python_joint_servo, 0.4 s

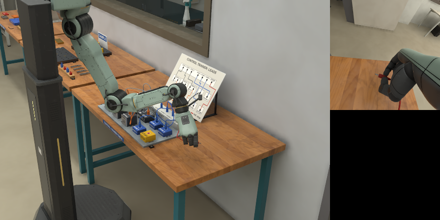R joints 56 23 93 -17 -92 60, 395 -535 99, 28 7 -96, -42 -89 -18, 0, tips 23 42 129, 25 66 131, 8 54 76, -13 51 67. Torso joints 616. Base. Camera -611 -1836 1078, 49 75 -44, 84 -54 1
arm.servo_j([0.986, 0.403, 1.621, -0.294, -1.605, 1.047])
arm.gripper.move(0.000)
arm.move_thumb(0.023, 0.042, 0.129)
arm.move_index(0.025, 0.066, 0.131)
arm.move_middle(0.008, 0.054, 0.076)
arm.move_ring(-0.013, 0.051, 0.067)
torso.move(0.616)
base.move(0.000, 0.000, 0.000)

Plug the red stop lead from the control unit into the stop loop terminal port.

arm.servo_j([0.982, 0.405, 1.615, -0.297, -1.603, 1.050])
arm.move_thumb(0.024, 0.050, 0.125)
arm.move_index(0.027, 0.058, 0.127)
arm.move_ring(-0.013, 0.051, 0.068)
base.move(-0.040, 0.000, 0.002)
